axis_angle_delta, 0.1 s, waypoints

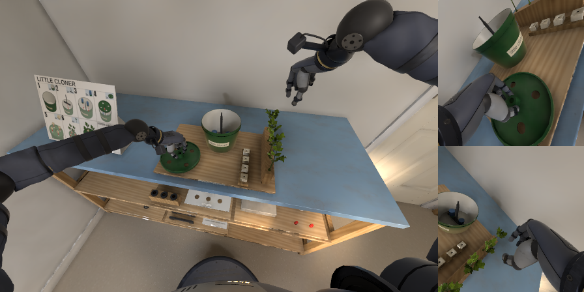R 547 -269 306, 0 0 -100, 100 -1 0, 18, tips 15 23 124, 15 70 125, 6 44 74, -10 40 66, -22 39 60. L 567 129 42, 1 -2 -100, -63 78 -3, 12, tips 15 -28 124, 15 -65 126, 6 -44 74, -10 -41 66, -21 -39 60. Camera 129 -6 561, 67 -5 -74, -8 -100 0

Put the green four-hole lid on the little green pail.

right position: 0.0 0.1 0.0; gripper: 1.9; thumb: 0.0 -0.1 0.0; index: 0.0 0.0 0.0; middle: 0.0 0.0 -0.1; ring: 0.0 0.0 0.0; little: 0.0 0.1 -0.1
left position: 0.0 0.0 0.6; rotation: 0.01 0.03 1.00 0.5; gripper: 0.0; thumb: 0.0 -0.9 -0.3; index: 0.1 1.0 -0.3; middle: 0.0 0.0 -0.3; ring: 0.0 0.0 -0.3; little: 0.0 0.0 -0.3
